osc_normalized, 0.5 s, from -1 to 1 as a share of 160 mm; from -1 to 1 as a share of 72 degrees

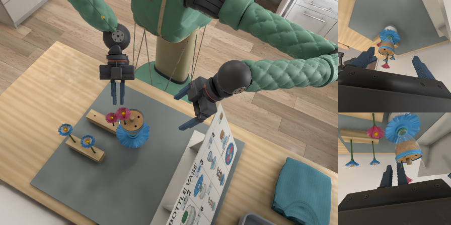R 675 218 1076, 63 46 -63, -59 81 0, 13. L 612 421 1129, 38 -43 -82, 76 65 0, 100. Base. Camera 976 545 1807, -44 -20 -88, -55 83 9

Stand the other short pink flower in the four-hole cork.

[0.041, -0.311, -0.617, -0.012, 0.011, 0.283, 0.52, 0.002, -0.002, -0.001, 0.000, 0.000, 0.000, -0.82, 0.000, 0.000, 0.000]
